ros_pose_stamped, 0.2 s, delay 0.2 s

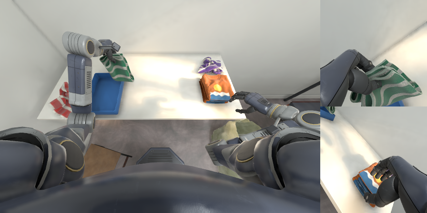R 364 -392 178, 32 19 -93, 81 46 37, 44, tips 15 17 124, 21 76 126, 4 77 126, -13 77 122, -27 79 109. L 600 247 278, 24 0 -97, -97 0 -24, 7, tips 16 -30 126, 23 -52 126, 5 -52 126, -13 -49 123, -28 -48 109. Base. Head 0 62. Camera 98 0 666, 47 0 -88, 0 -100 0
right_pose: {position: {x: 0.3636, y: -0.3920, z: 0.1777}, orientation: {x: 0.492, y: 0.850, z: 0.165, w: 0.094}}
right_gripper: {position: 0.0443}
right_thumb: {thumb_x: 0.0149, thumb_y: 0.0171, thumb_z: 0.1245}
right_index: {index_x: 0.0213, index_y: 0.0764, index_z: 0.1257}
right_middle: {middle_x: 0.0037, middle_y: 0.0765, middle_z: 0.1255}
right_ring: {ring_x: -0.0125, ring_y: 0.0768, ring_z: 0.1216}
right_little: {little_x: -0.0270, little_y: 0.0789, little_z: 0.1092}
left_pose: {position: {x: 0.6004, y: 0.2471, z: 0.2781}, orientation: {x: -0.703, y: 0.701, z: -0.086, w: 0.087}}
left_gripper: {position: 0.0066}
left_thumb: {thumb_x: 0.0159, thumb_y: -0.0302, thumb_z: 0.1258}
left_index: {index_x: 0.0232, index_y: -0.0516, index_z: 0.1259}
left_middle: {middle_x: 0.0046, middle_y: -0.0520, middle_z: 0.1257}
left_ring: {ring_x: -0.0130, ring_y: -0.0488, ring_z: 0.1225}
left_little: {little_x: -0.0280, little_y: -0.0485, little_z: 0.1092}
base: {forward: 0.0000, left: 0.0000, turn_left: 0.000}
head: {pan: -0.001, tilt: 1.081}

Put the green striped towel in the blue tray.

right_pose: {position: {x: 0.3636, y: -0.3919, z: 0.1778}, orientation: {x: 0.492, y: 0.850, z: 0.165, w: 0.094}}
right_gripper: {position: 0.0445}
right_thumb: {thumb_x: 0.0150, thumb_y: 0.0169, thumb_z: 0.1243}
right_index: {index_x: 0.0210, index_y: 0.0758, index_z: 0.1261}
right_middle: {middle_x: 0.0038, middle_y: 0.0761, middle_z: 0.1248}
right_ring: {ring_x: -0.0124, ring_y: 0.0764, ring_z: 0.1215}
right_little: {little_x: -0.0274, little_y: 0.0783, little_z: 0.1094}
left_pose: {position: {x: 0.6284, y: 0.2965, z: 0.2803}, orientation: {x: -0.703, y: 0.701, z: -0.083, w: 0.083}}
left_gripper: {position: 0.0000}
left_thumb: {thumb_x: 0.0172, thumb_y: -0.0577, thumb_z: 0.1158}
left_index: {index_x: 0.0202, index_y: -0.0386, index_z: 0.1203}
left_middle: {middle_x: 0.0048, middle_y: -0.0449, middle_z: 0.1222}
left_ring: {ring_x: -0.0126, ring_y: -0.0472, ring_z: 0.1219}
left_little: {little_x: -0.0279, little_y: -0.0484, little_z: 0.1092}
base: {forward: -0.0001, left: 0.0000, turn_left: 0.000}
